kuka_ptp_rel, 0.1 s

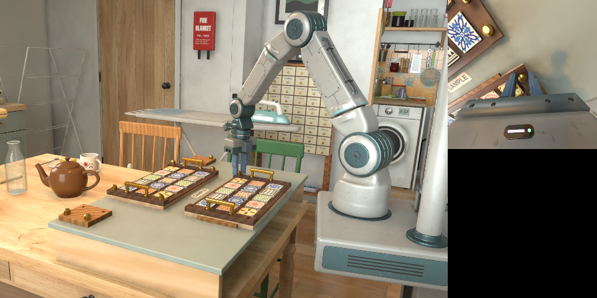R joints 30 29 -5 113 4 38 1, 443 -258 151, 0 0 -100, -62 -79 0, 26. Torso joints 516. Base. Camera 201 1093 556, 21 -95 -23, -97 -23 4

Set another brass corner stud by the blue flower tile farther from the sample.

PTP_REL {A1 -0.07, A2 -0.91, A3 -0.13, A4 -0.45, A5 -0.14, A6 1.34, A7 0.08}
